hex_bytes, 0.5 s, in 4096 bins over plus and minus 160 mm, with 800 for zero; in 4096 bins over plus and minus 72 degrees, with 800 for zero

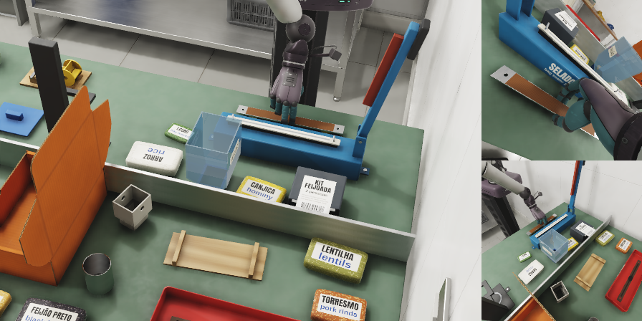R 176 1211 1364, 0 100 0, -26 0 -97, 28, tips 15 25 124, 24 68 125, 7 68 125, -10 40 64, -21 39 58. Base. Camera 2055, 3 71 70, 100 -4 0

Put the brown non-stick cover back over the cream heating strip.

8017FA742800800800DE78018257F77FC7DB7F27FF7E47F88027FE7C58048097DD800800800
